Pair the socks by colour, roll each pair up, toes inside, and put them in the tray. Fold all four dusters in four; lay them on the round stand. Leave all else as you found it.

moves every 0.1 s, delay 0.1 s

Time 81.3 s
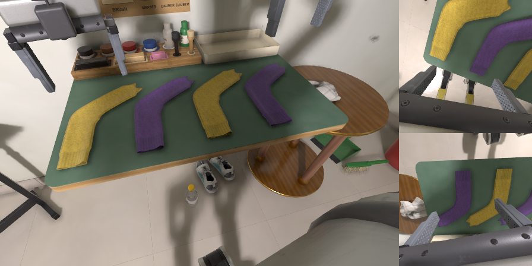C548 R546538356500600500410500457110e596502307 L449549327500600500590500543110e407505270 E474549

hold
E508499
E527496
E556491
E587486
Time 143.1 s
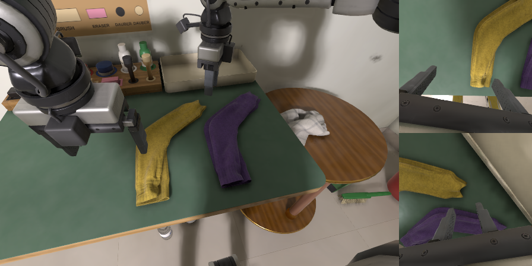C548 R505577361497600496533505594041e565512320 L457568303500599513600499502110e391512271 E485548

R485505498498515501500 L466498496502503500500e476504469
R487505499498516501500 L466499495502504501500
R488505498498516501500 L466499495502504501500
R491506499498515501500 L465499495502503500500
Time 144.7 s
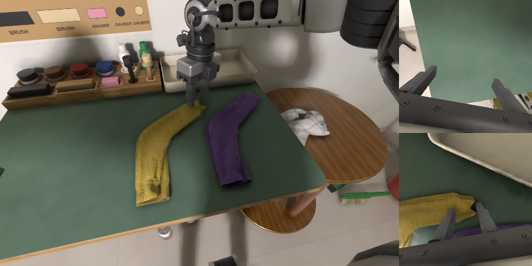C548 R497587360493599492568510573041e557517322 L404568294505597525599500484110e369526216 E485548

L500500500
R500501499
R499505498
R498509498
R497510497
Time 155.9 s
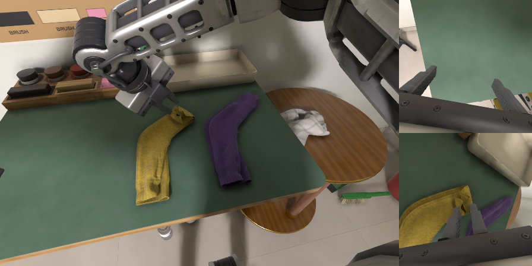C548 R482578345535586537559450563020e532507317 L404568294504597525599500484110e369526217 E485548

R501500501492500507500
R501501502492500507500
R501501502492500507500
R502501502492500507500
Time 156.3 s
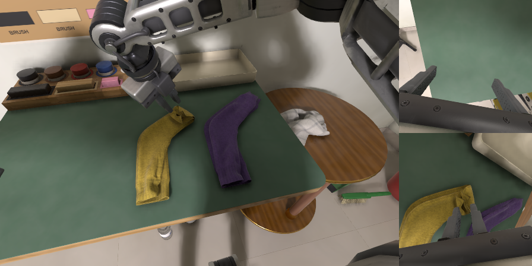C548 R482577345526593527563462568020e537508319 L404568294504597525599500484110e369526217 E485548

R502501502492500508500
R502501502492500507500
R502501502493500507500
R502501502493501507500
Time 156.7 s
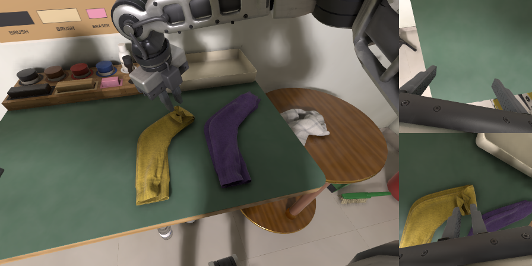C548 R483578346515598516566478572020e544510321 L404568294504597525599500484110e369526216 E485548

R503501503492501507500
R503501503492500507500
R503501503492500508500
R502500503492500508500
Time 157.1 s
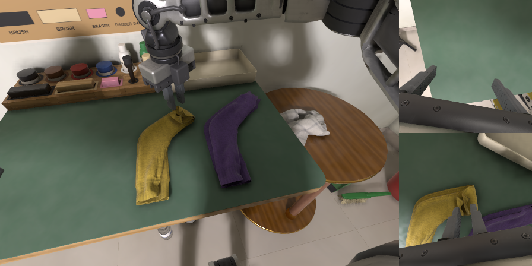C548 R484578347505600504568493573020e550514322 L404568294504597525599500484110e369526216 E485548

R503501504492500507500
R504501504492500507500
R504501504492500507500
R503500504493500507500
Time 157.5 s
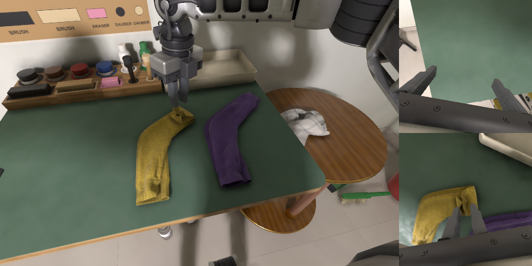C548 R486579349492599491568512572020e556519322 L404568294504597525599500484110e369526217 E485548

R503501503493500506500
R503501503495500505500
R502500502496500504500
R501500501
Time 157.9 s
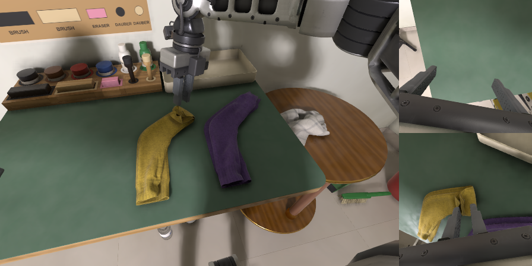C548 R487579350483597482566524571020e558522323 L404568294504597525599500484110e369526216 E485548

hold
hold
R499502499501500499537
R497504497502500498500
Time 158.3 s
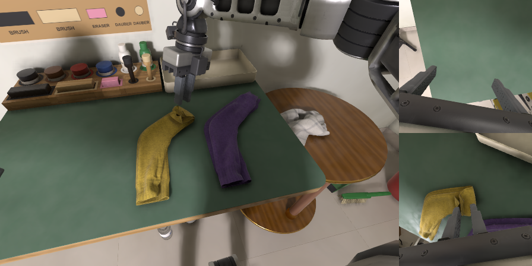C548 R487579350483597481566526570022e558522323 L404568294504597525599500484110e369526217 E485548

R496507495503500497500
R496509495504500497500
R498511497504500498500
R499513499502500498500
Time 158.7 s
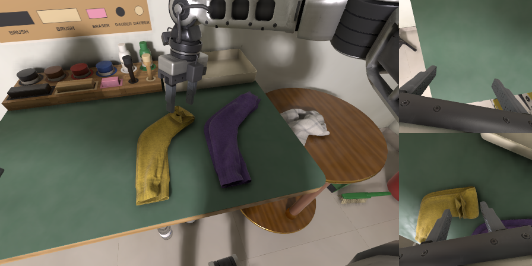C548 R486582348486598486567520571057e557522323 L404568294504597525599500484110e369526217 E485548

R500515500
R500514500501500499500
R500511500
R500508500
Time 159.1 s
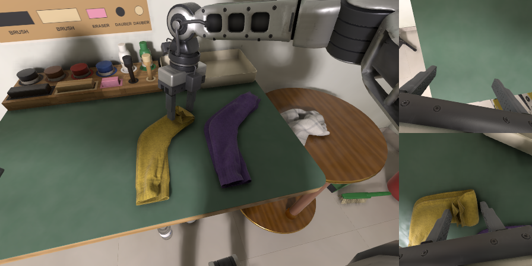C548 R486589348488599488567517572057e556524323 L404568294504597525599500484110e369526217 E485548

hold
R500501500
R500500500
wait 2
R499500499501500499497
R499501499502500498500
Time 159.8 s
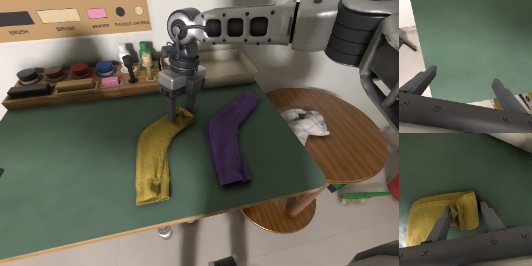C548 R486590348488599488567517572057e556525323 L404568294504597525599500484110e369526217 E485548

R498501499502499498497
R499501499502499498500
R499500499503500498497
R499500499503500498500
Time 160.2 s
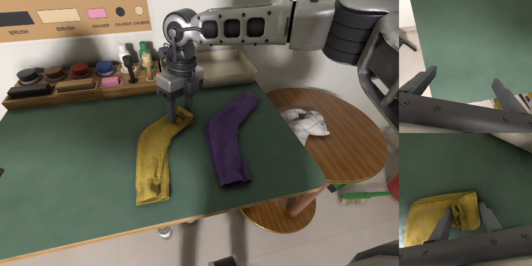C548 R485590348491599490567513573051e555524323 L404568294504597525599500484110e369526217 E485548

R499500499502500498497
R499500499502500498500
R499500499502500498497
R499500499502500498500
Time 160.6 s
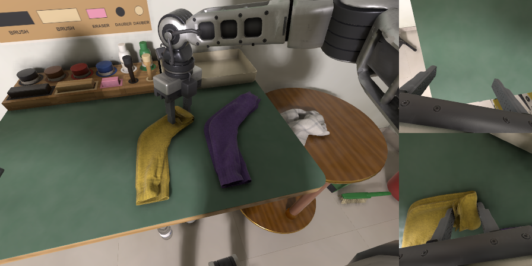C548 R485590348494600494568508573045e553523323 L404568294504597525599500484110e369526217 E485548

R499500499502500498497
R500499499503500498500
R500499499503500497497
R499500499502500498500
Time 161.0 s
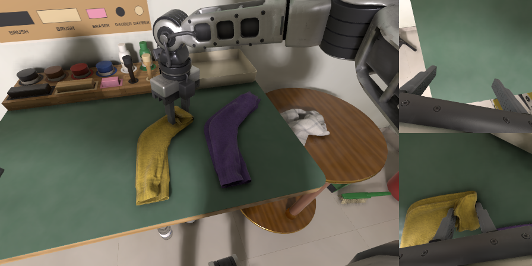C548 R485590347498600498568503573036e552521323 L404568294504597525599500484110e369526217 E485548

R499500500502500498497
R500499500502500498500
hold
hold
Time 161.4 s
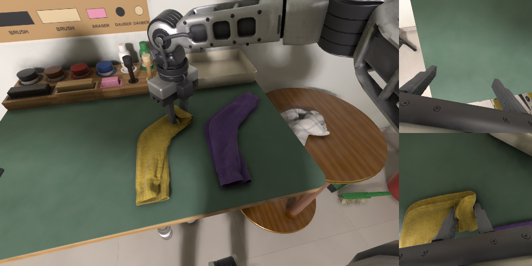C548 R484590347501600501568499573033e551521323 L404568294504597525599500484110e369526217 E485548

hold
R499500500500500500497
R499500499501500499500
R500500499501500499497
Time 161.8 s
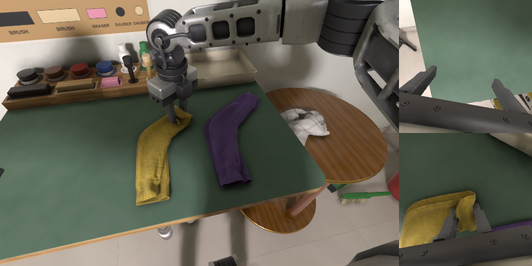C548 R484590347501600501568498573030e550521323 L404568294504597525599500484110e369526217 E485548

R500500499501500499500
R500500500501501499497
R499500499
R499500499501500499497
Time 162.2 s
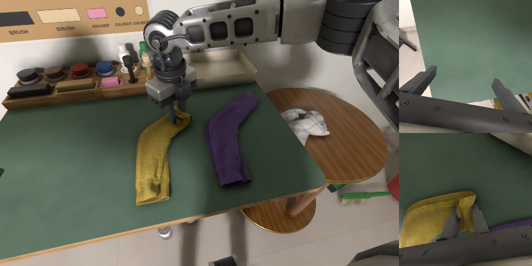C548 R484590346503600503568496573024e550520323 L404568294504597525599500484110e369526217 E485548

hold
R500500500501500499497
R500500500
R499500499501500499497
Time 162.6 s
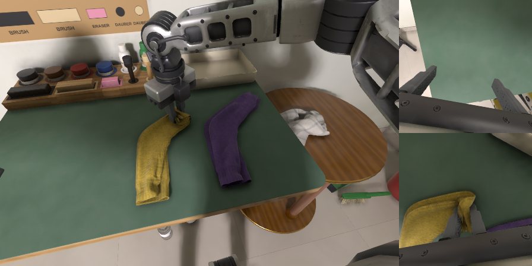C548 R484590346504600504568494573018e549520323 L404568294504597525599500484110e369526217 E485548

hold
R499500499501500499497
hold
R499500499501500499497
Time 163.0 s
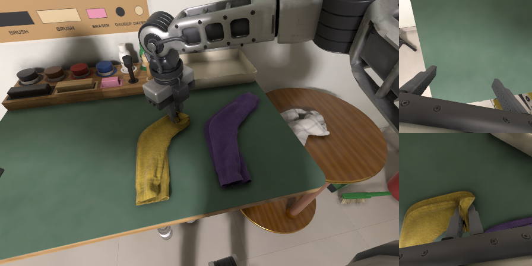C548 R483590346505600506568492573013e548519323 L404568294504597525599500484110e369526217 E485548

hold
hold
hold
R500500500501500499500
R500499500502500498500
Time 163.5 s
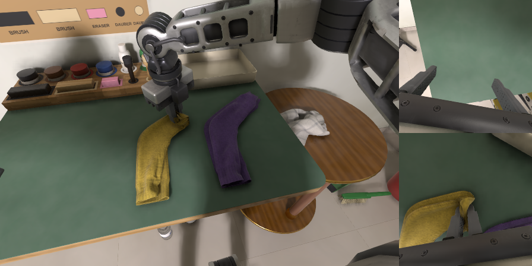C548 R483590346506600506568491573010e548519323 L404568294504597525599500484110e369526217 E485548

R499499499504500497504
R499498499505500496500
R499498499505500495497e488492498
R499498500506500494500
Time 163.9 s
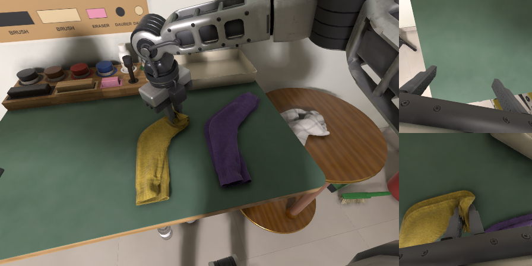C548 R483589345510599511568484572014e545518322 L404568294504597525599500484110e369526217 E485548

R500498500506500494500
R500498499506500495500
R499498499505500495500
R499499499505500495500
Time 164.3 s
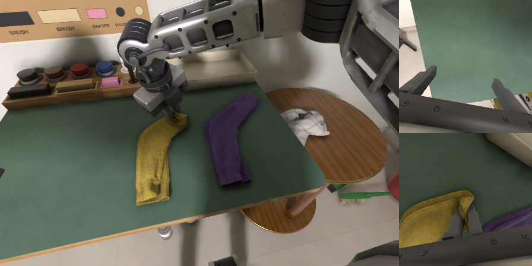C548 R483588345519596520566473570011e540515321 L404568294504597525599500484110e369526217 E485548

R499499499506500495500
R499498499506500495500
R499498499506500494500
R499499499506500494500
